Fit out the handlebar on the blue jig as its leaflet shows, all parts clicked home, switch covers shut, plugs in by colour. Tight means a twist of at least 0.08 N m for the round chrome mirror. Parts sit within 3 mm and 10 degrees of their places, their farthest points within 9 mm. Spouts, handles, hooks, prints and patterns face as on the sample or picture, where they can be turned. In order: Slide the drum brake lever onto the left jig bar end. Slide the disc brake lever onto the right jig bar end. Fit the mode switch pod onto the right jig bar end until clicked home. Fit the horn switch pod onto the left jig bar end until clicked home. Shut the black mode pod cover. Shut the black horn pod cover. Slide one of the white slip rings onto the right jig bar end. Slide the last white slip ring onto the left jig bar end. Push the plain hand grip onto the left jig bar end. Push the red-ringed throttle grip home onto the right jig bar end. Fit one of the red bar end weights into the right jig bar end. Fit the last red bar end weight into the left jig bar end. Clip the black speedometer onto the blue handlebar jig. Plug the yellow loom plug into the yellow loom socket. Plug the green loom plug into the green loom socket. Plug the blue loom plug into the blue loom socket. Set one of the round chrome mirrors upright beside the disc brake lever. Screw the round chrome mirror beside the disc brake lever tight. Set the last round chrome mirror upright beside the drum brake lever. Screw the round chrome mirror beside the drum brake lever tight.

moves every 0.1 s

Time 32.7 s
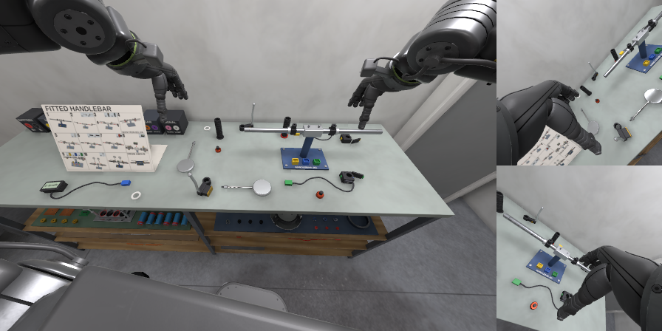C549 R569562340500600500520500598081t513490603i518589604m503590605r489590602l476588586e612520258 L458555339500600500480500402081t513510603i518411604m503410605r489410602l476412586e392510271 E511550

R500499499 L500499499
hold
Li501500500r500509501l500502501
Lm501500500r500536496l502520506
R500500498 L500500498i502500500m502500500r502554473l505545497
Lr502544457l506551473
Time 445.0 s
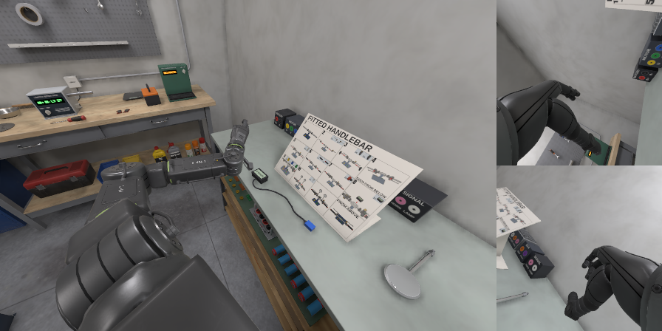C539 R628581257531577556538436567032t512509591i513569591m505536562r492534555l482532550e596546144 L493591407479540589454576455081t512510603i520412605m505411605r491466556l482467550e421582328 E543540

L503503496495503500500t500497501i500504501m500504500
L506508495489505501500t500491501i500505501m500510500
L509513493483508501500t500490501i500504500m500505500
L511515492480509501500t500494500i500500499m500505500
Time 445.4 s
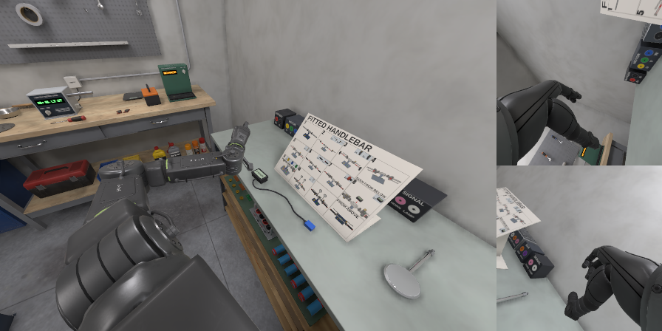C539 R628581257531577556538436567032t512509591i513569591m505536562r492534555l482532550e596546145 L495593406482548586451571450071t512503605i520419607m505418605r491466556l482467550e421580329 E543540

L512516491479510501500t500497500i500498499m500503500
L512516491479511501500t500499500i500497498
L512517491478511501500i500497498
L512516492478511502500i500497498
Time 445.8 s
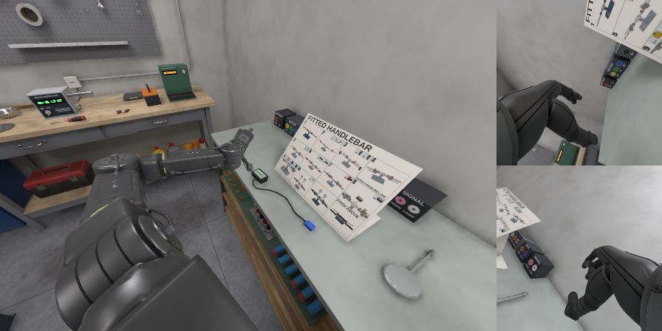C539 R628581257531577556538436567032t512509591i513569591m505536562r492534555l482532550e596546145 L499600403490568573443557440067t513500605i519421607m505421605r491466556l482467550e420576330 E543540

L513516492478511502500t500496500i500494498m500502500
L513516492478511501500t501484500i500499500m500508500r500500498l501500499
L513517492478510501500t500501500i501497498m501500500r501500500l501500501
L513518492478510501500i501498499r500500501
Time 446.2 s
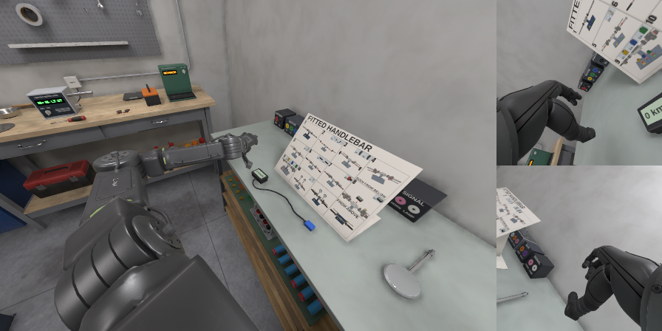C539 R628581257531577556538436567032t512509591i513569591m505536562r492534555l482532550e596546145 L504606400496584555434539436056t513491605i519420607m505426605r492466555l482467549e421575331 E543540

L513518492478510501500i501497499m500496500r500500501l500500501
L513518492478511501500i500497498
L513517492478511501500i500496498
L513518492478511501500i500496498
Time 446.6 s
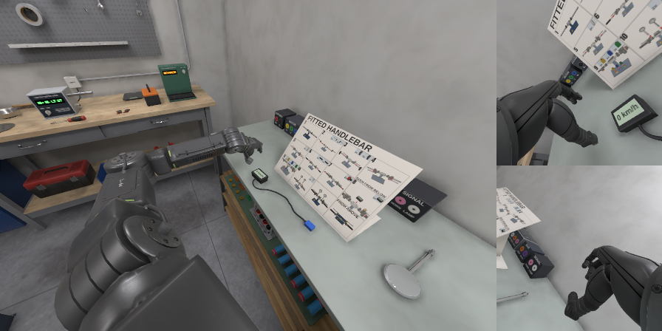C539 R628581257531577556538436567032t512509591i513569591m505536562r492534555l482532550e596546145 L509613397499595532426521436066t512500605i520421607m505422605r492466556l482467550e425578333 E543540

L513517492478510501500t501488501i500498500m500506500r500500499l500500499
L513517492479510501500t501474499i500505501m500512499r500500497l500500498
L512514493482509501500t502464494i499512501m500517497
L510512494485507501500t500511499i500497498m500494500r500500501l500500501
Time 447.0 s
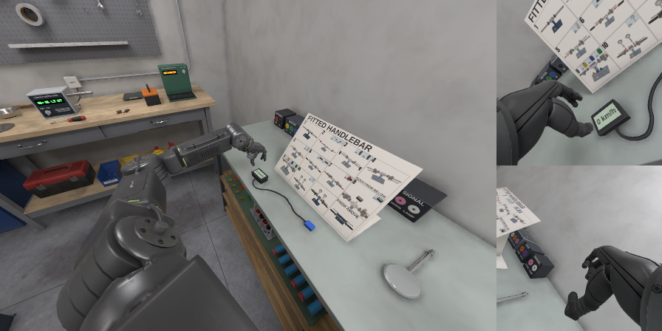C539 R628581257531577556538436567032t512509591i513569591m505536562r492534555l482532550e596546145 L513619394500600508419505442035t513477604i519426608m505433604r492466554l482467549e432582335 E543540

L506507496
L502503497495502500500t499526501i501492497
L500500499t499506499i501504499m501500500
Lt500503500i500502500m500499500
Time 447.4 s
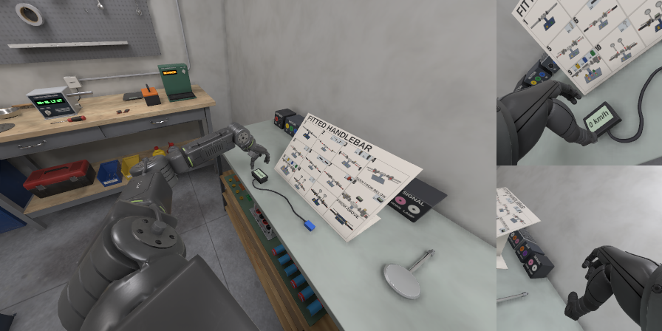C539 R628581257531577556538436567032t512509591i513569591m505536562r492534555l482532550e596545144 L514621393500600500416500445064t513498604i520421605m505423605r492466556l482467550e435583336 E543540

Lt500502500
hold
L500506498
L501516497
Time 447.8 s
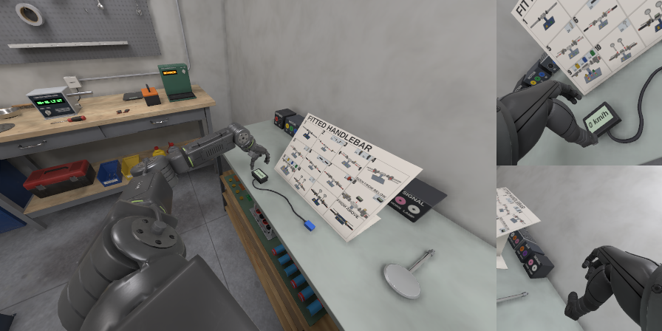C539 R628581257531577556538436567032t512509591i513569591m505536562r492534555l482532550e596545145 L515622393500600500416500445066t513500604i520421605m505422605r492466556l482467550e436584336 E543540

L502525496
L503528496
L502528497
L501526497
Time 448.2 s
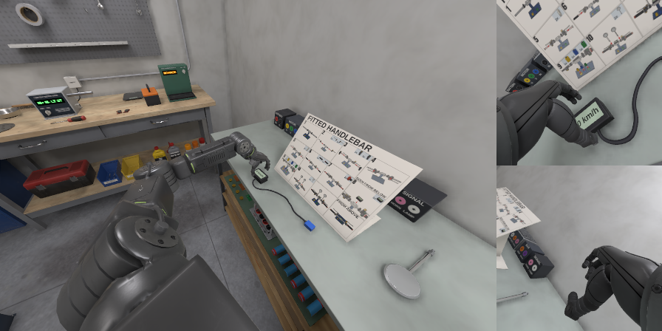C539 R628581257531577556538436567032t512509591i513569591m505536562r492534555l482532550e596545144 L516631392500600499416499445066t513500604i520421605m505422605r492466556l482467550e436587335 E543540

L500520498
hold
hold
hold
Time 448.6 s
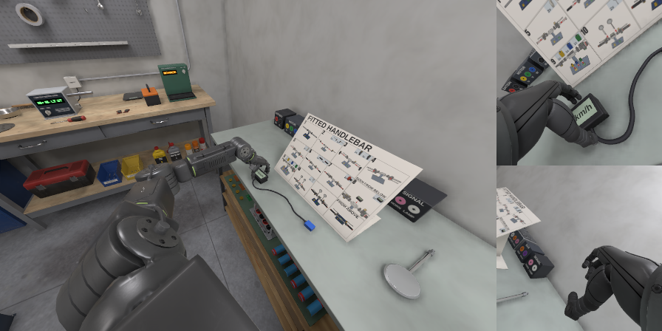C539 R628581257531577556538436567032t512509591i513569591m505536562r492534555l482532550e596545145 L516635392500600499416500445066t513500604i520421605m505422605r492466556l482467550e437589335 E543540

Lt500495500i500505500m500505500
hold
Lt500495500m500505500
Lt500495500i500504500m500505500
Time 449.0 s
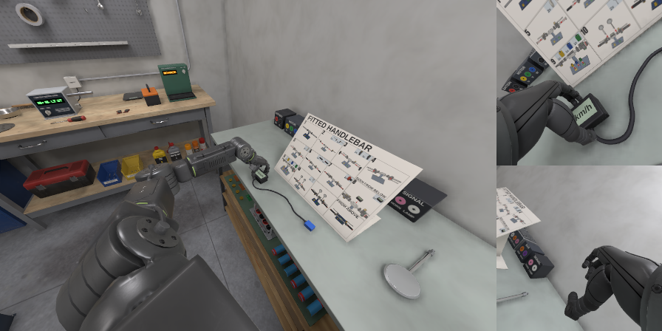C539 R628581257531577556538436567032t512509591i513569591m505536562r492534555l482532550e596545145 L516635392500600499416500445056t513495604i520426605m505427605r492466556l482467550e437589335 E543540

Lt500495500i500505500m500505500
Lt500495500m500505500
Lt500496500i500505500m500505500
Lt500496500i500505500m500505500
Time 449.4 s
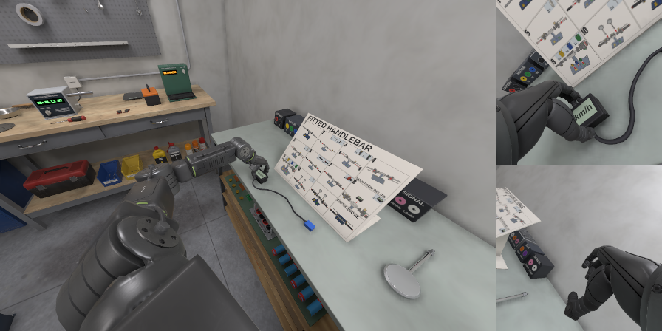C539 R628581257531577556538436567032t512509591i513569591m505536562r492534555l482532550e596545145 L516635392500600500416500445046t513491605i520432605m505432605r492466556l482467550e437589335 E543540

Lt500501500i500505500m501500500
Lt500493499i500503499m500503499
Lt501477496i499509498m500510497r500500498l500500498
Lt503463490i499515497m499517495l501500498
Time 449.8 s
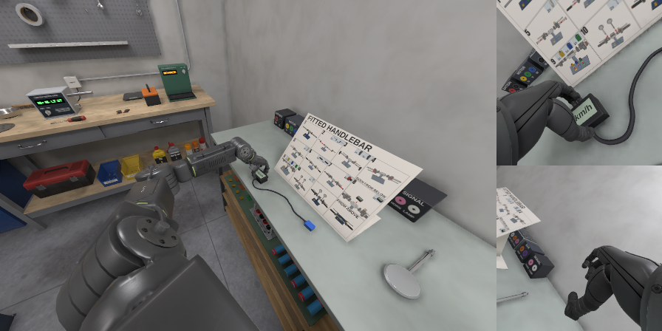C539 R628581257531577556538436567032t512509591i513569591m505536562r492534555l482532550e596545144 L516635392500600499416499445043t513489604i520434605m506433605r492466555l482467549e437589335 E543540

Lt503461488i499518497m499518495r500500497
Lt504461487i498520496m499520494l501499498
Li498521496m499521494r500500498
Lr500500498l500500498
Lr500500498l500500498
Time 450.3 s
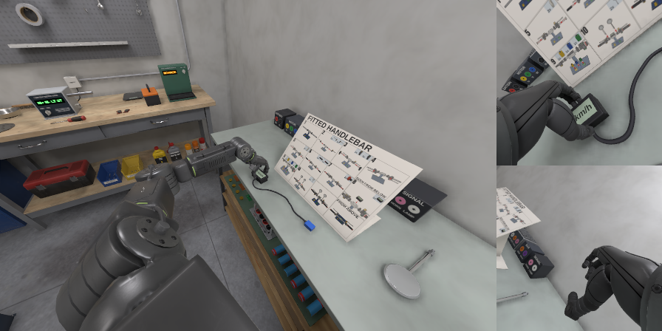C539 R628581257531577556538436567032t512509591i513569591m505536562r492534555l482532550e596545144 L516635392500600500416500445042t513488605i519434605m504434605r492466552l483466547e437589335 E543540

hold
L499498499t503461486r500500498l500500498
L499491499
L500483499r500500498l500499498
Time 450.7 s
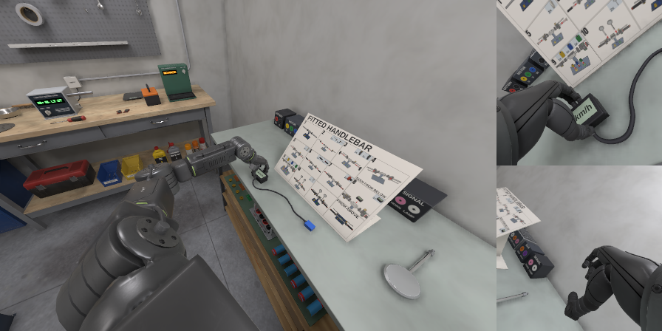C540 R628581257531577556538436567032t512509591i513569591m505536562r492534555l482532550e596545144 L516634392500600499416499445042t513488605i519434605m504434605r492466549l482467544e437589335 E543540

L500476499
L500473499
L499474499r500499499l500499499
L499476499
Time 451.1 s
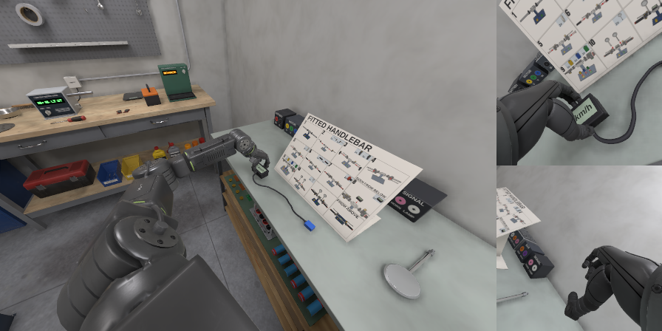C539 R628581257531577556538436567032t512509591i513569591m505536562r492534555l482532550e596545144 L516626392500600500416500445042t513488605i519434605m504434605r492466548l482465543e436586336 E543540

L499483499
hold
Lt502461486r499499499
hold
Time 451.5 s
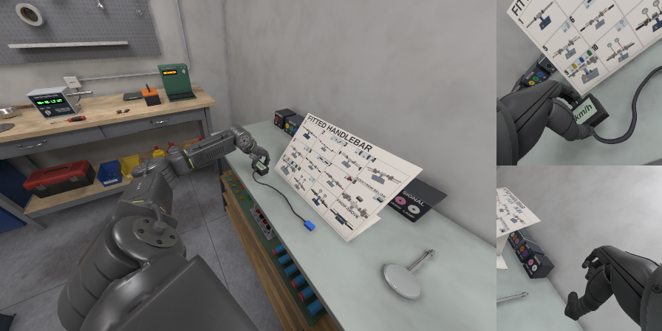C539 R628581257531577556538436567032t512509591i513569591m505536562r492534555l482532550e596545144 L516623392500600500416500445042t513488605i519434605m504434605r492465547l482465543e436585336 E543540

hold
hold
R499498499 L500498499
R499494499e501495500 L500493499e501493501
R499487499e501488500 L500486499e501485501
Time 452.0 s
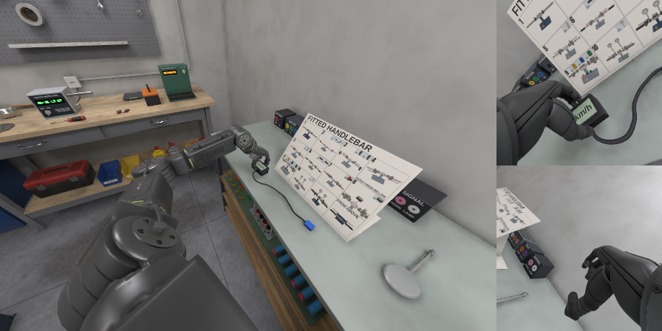C540 R628581257532577556538436567032t512509591i513569591m505536562r492534555l482532550e596545144 L516623392500600499416499445042t512488605i519434605m504434605r491465547l482465542e436584336 E543540

R499479498e501480500 L499477499e500477501
R499471498e500473500 L499471499e501473501
R499466498e499469500 L499466499e501471501
R500466499e500469500 L499466499e501471501
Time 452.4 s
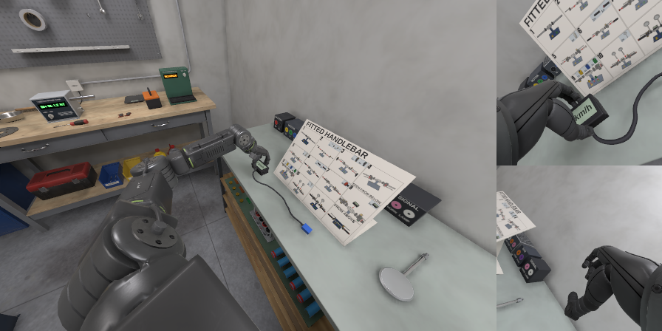C539 R628580257532577556538436567032t512509591i513569591m505536562r492534555l482532550e595545144 L516622392500600500416500445042t512488605i519434605m504434605r491465547l482465542e436584336 E543540

R500470499e500472501 L499469499e501472501
R500474499e501475501 L500473499e501475500
R499475499e501476500 L500474499e502475500
R499473498e501474500 L500472499e502474500
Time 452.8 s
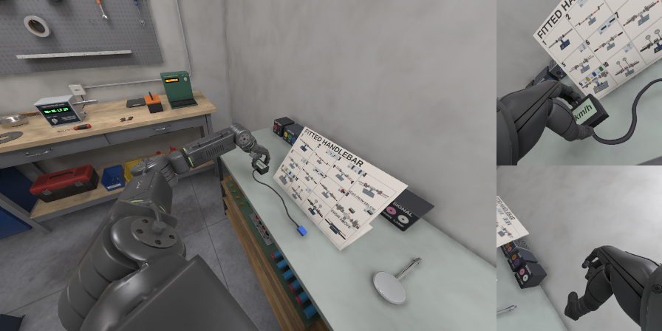C539 R628580257531577555538436567032t512509591i513569591m505536562r492534555l482532550e595544144 L516621392500600500416500445042t512488605i519434605m504434605r491465547l482465542e436584336 E543540

R499471498e501473500 L499471499e501472500
R499471498e501472500 L499470499e501471500
R499470499e501471501 L499470499e501471501
R499472499e501473501 L499471499e501472501
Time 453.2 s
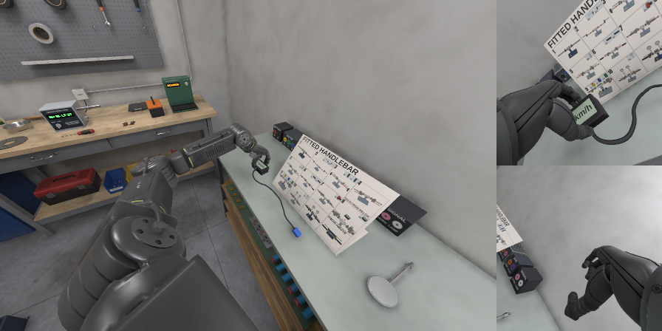C539 R628580257531577556538436567032t512509591i513569591m505536562r492534555l482532550e595544144 L516622392500600500416500445042t512488605i519434605m504434605r491465547l482465542e436584336 E543540

R500476499e501476501 L499476499e501475500
R499483498e502483500 L499483499e501480500
hold
L500496499
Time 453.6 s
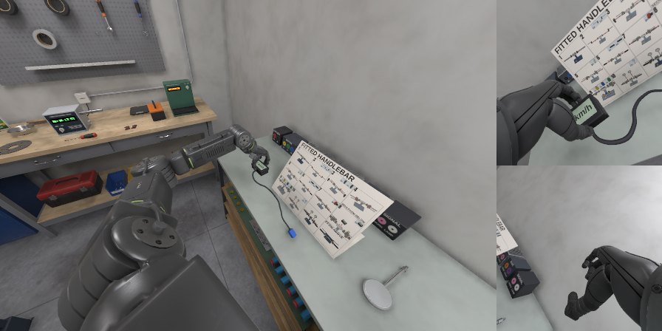C539 R628581257531577556538436567032t512509591i513569591m505536562r492534555l482532550e596545144 L516623392500600499416499445042t512488605i519434605m504434605r491465547l482465542e436584336 E543540

hold
R500499499
hold
hold
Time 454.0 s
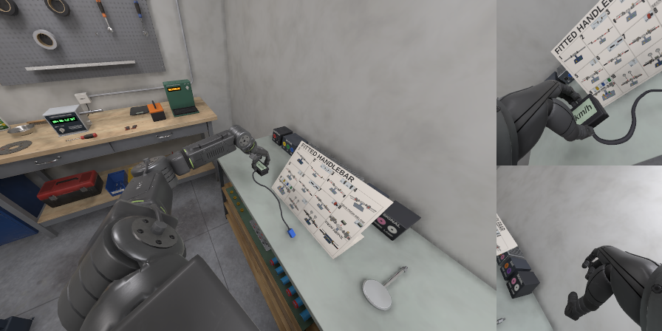C539 R628581257531577556538436567032t512509591i513569591m505536562r492534555l482532550e596546144 L516623392500600499416499445042t512488605i519434605m504434605r491465547l482465542e436584336 E543540

L512493488499502498500
L527488477498504497500
L541482465497506495500
L548480459497507494500
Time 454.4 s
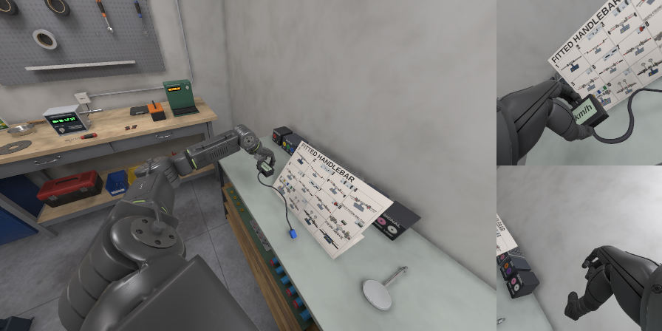C540 R628581257532577555538436567032t512509591i513569591m505536562r492534555l482532550e596546144 L523620386502600498415501448042t512488605i519434605m504434605r491465547l482465542e438585337 E543540

L552478456496507493500
L553478455496508493500
L553477456496508493500
L552478455496508493500
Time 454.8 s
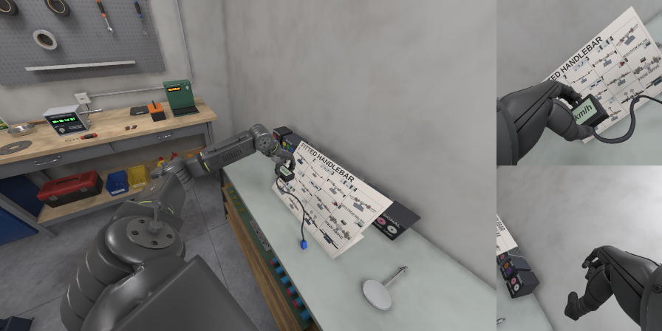C539 R628581257531577556538436567032t512509591i513569591m505536562r492534555l482532550e596546144 L540613371509599493411505456042t512488605i519434605m504434605r491465547l482465542e447589338 E543540

L551478454496508493500
L549477452496508493500
L545476449496508494500e536502503
L542475446497509495500e532494505
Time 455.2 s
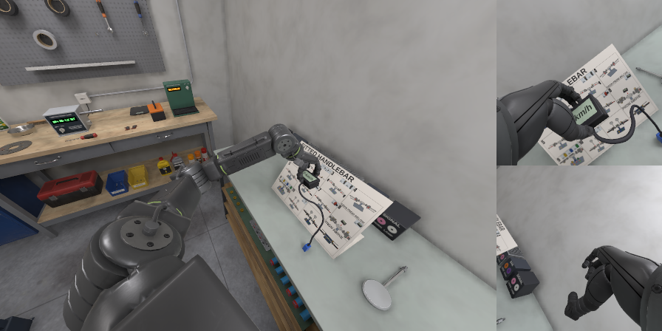C539 R628581257531577555538436567032t512509591i513569591m505536562r492534555l482532550e596546144 L557606355516598487407510464042t512488605i519434605m504434605r491465547l482465542e459591339 E543540

L537475443497509496500e531489506
L533474441497509496500e529484507
L530474440497509497500e531484505
L528474439498510497500e532480505
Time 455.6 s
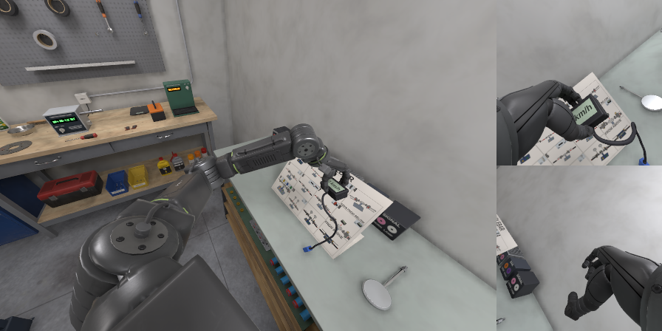C539 R628581257531577556538436567032t512509591i513569591m505536562r492534555l482532550e595546144 L569598336518597483405513473042t512488605i519434605m504434605r491465547l482465542e469587341 E543540

L526474437498510498500e535481503
L524475436498510499500e536478502
L519476434499510500500e536473501
L513478432499510502500e533468501
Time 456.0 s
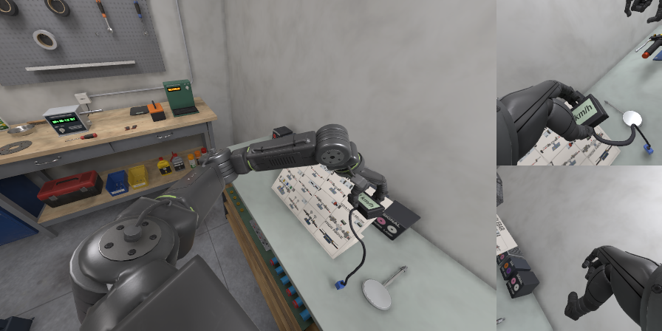C539 R628581257531577556538436567032t512509591i513569591m505536562r492534555l482532550e595545145 L578590314517596479402514484042t512488605i519434605m504434605r491465547l482465542e481580342 E543540

L506481431500510503500e531463500
L499484430501509505500e530454499
L490489430503507507500e531446495
L481494433505504510500e528439492
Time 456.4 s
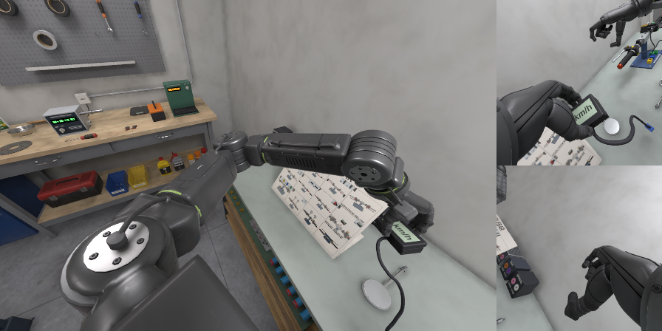C539 R628581257531577556538436567032t512509591i513569591m505536562r492534555l482532550e595545145 L578584291510597479401509494042t512488605i519434605m504434605r491465547l482465542e492565341 E543540

L471501446507497512500e522439490
L463507463509490513500e515440488
L461509486509484512500e504445489
L464509504508480509500e495449490
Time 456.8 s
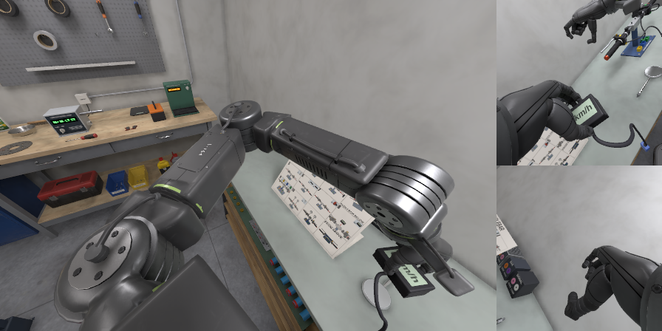C539 R628582257531577556538436567032t512509591i513569591m505536562r492534555l482532550e595546145 L568586277497599489401496487042t512488605i519434605m504434605r491465547l482465542e497545338 E543540

L469506516507477506500e489452491
L474504522506476503500e486454490
L477501523505476501500e484456489
L478500524504476499500e483459487
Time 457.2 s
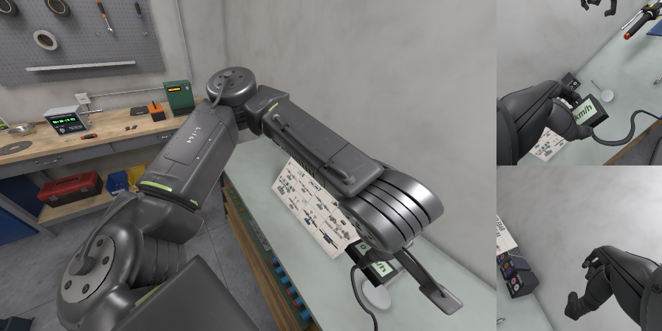C539 R628582257531577556538436567032t512509591i513569591m505536562r492534555l482532550e596546145 L559589283495600495408493461042t512488605i519434605m504434605r491465547l482465542e493530335 E543540

L480498524504475498500e483460485
L481497524504476497500e484462483
L483497520503479497500e487467483
L486497516502484497500e490473485
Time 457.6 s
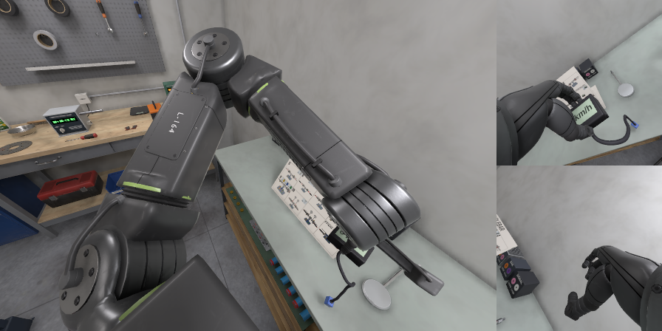C539 R628581257531577556538436567032t512509591i513569591m505536562r492534555l482532550e595546145 L553588291499600498422498437042t512488605i519434605m504434605r491465547l482465542e487517330 E543540

L491498510502490498500e494482489
hold
hold
hold
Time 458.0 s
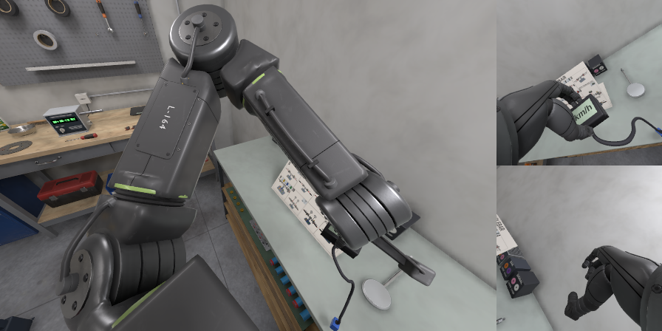C539 R628581257531577556538436567032t512509591i513569591m505536562r492534555l482532550e595546145 L551588294501600500428500430042t512488605i519434605m504434605r491465547l482465542e486512327 E543540

L498499500
hold
hold
hold
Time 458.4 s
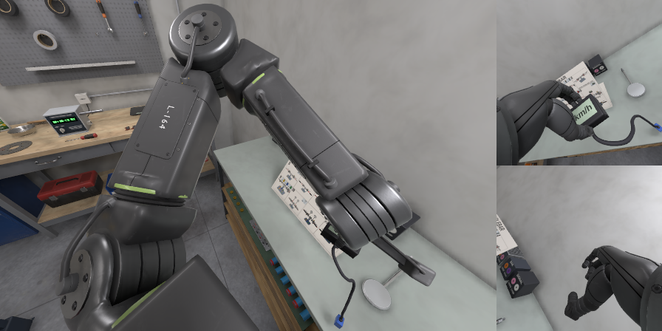C539 R628581257531577556538436567032t512509591i513569591m505536562r492534555l482532550e595546145 L551588294500600500428500430042t512488605i519434605m504434605r491465547l482465542e486512327 E543540

L497500500
hold
hold
hold
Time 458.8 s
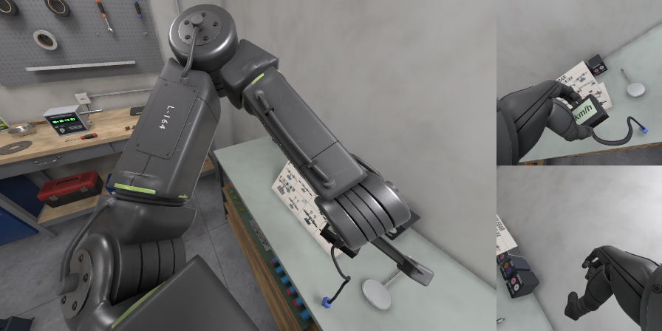C539 R628581257531577556538436567032t512509591i513569591m505536562r492534555l482532550e595546145 L551588294500600500428500430042t512488605i519434605m504434605r491465547l482465542e485513327 E543540

L498499500
B499497499
B497489497
B494479493
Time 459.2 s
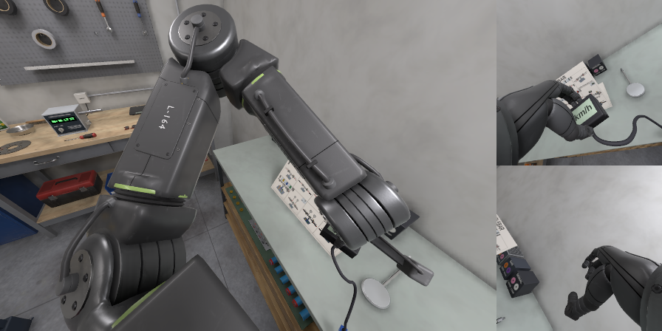C540 R628581257532577555538436567032t512509591i513569591m505536562r492534555l482532550e596546143 L551588293501600500428500430042t512488605i519434605m504434605r491465547l482465542e486512326 E543540

B492470490
B489462487
B487454485
B485448483
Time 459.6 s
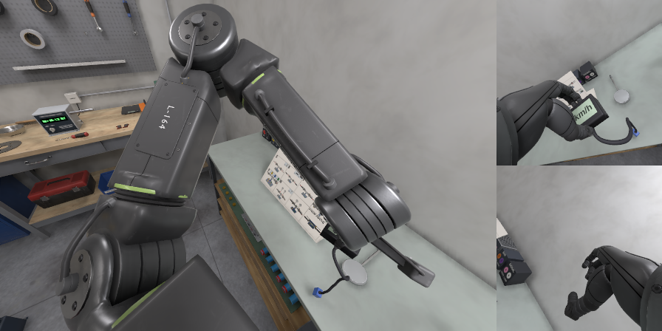C540 R628581257532577555538436567032t512509591i513569591m505536562r492534555l482532550e596545144 L551588293501600500428500430042t512488605i519434605m504434605r491465547l482465542e486512327 E543540

B484445482
B483443481
R498499499 B482441481
Lt505461486i498521495m501520493r500499500 B483442481
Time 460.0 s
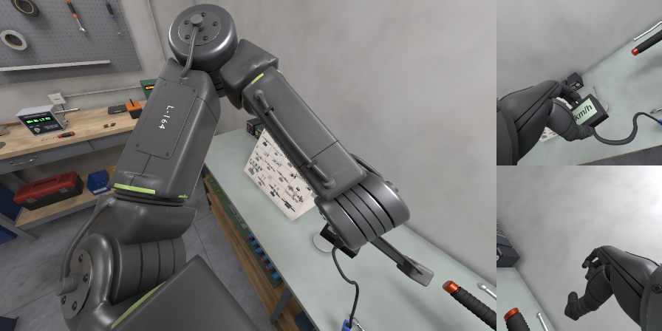C539 R628581257531577556538436567032t512509591i513569591m505536562r492534555l482532550e595546144 L551588294500600500428500430042t512488605i519434605m504434605r491465547l482465542e485512327 E543540

B484445481
B485450483
B486455485
B489462488
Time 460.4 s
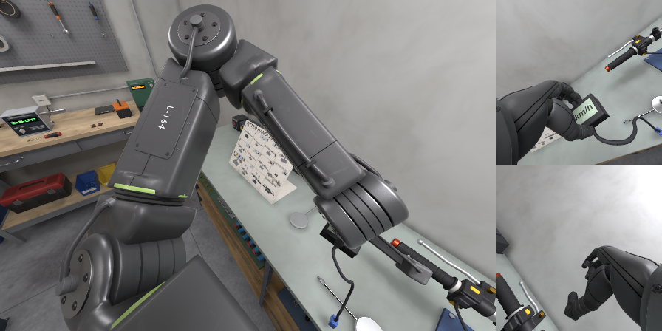C539 R627582258531577556538436567032t512509591i513569591m505536562r492534555l482532550e595546146 L551588294500600500428500430042t513488605i519434605m506434605r491464547l482465542e484513329 E543540

B492471490
B495480493
B497490496
B499494499
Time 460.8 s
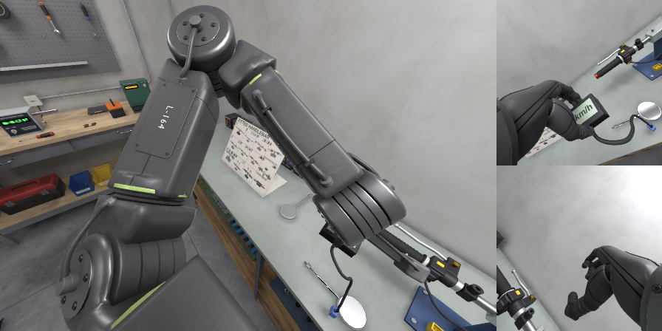C539 R627582258531577556538436567032t512509591i513569591m505536562r492534555l482532550e595546146 L550588295500600500428500430042t513488605i519434605m506434605r491464547l482465542e484513329 E543540

B499491497
B498482494
L502498495500500500500 B497472490
B496463488
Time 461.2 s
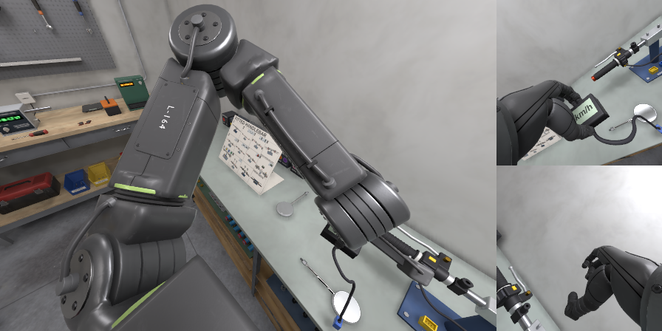C540 R628581257532577555538436567032t512509591i513569591m505536562r492534555l482532550e597545142 L551588293501600499428500430042t513488605i519434605m506434605r491464547l482465542e487512325 E543540

B495455485
B494449483
B493445482
B493443481
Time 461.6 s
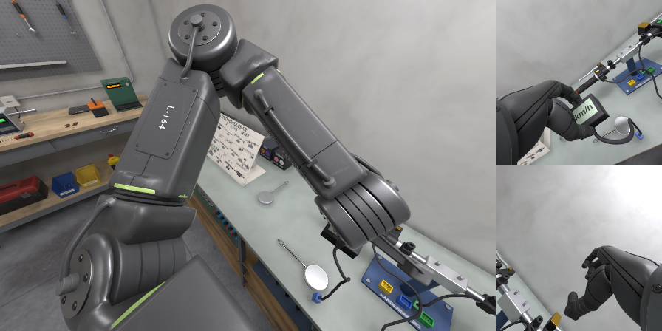C539 R628581257531577556538436567032t512509591i513569591m505536562r492534555l482532550e595546145 L551588294500600500428500430042t513488605i519434605m506434605r491464547l482465542e485512327 E543540

B493442480
B493442480
B493444481
B494448482
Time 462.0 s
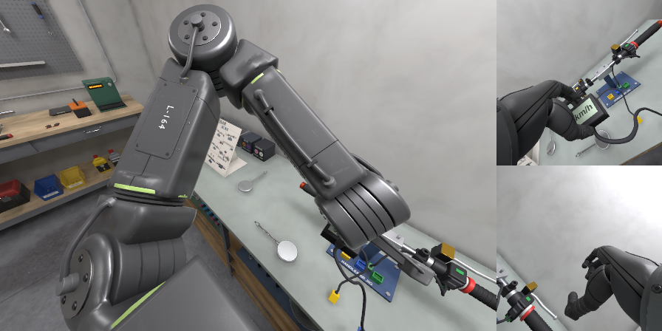C539 R628581257531577556538436567032t512509591i513569591m505536562r492534555l482532550e595546145 L551588294500600500428500430042t513488605i519434605m506434605r491464547l482465542e485513328 E543540

B495452484
B495459486
B496466489
B497475491
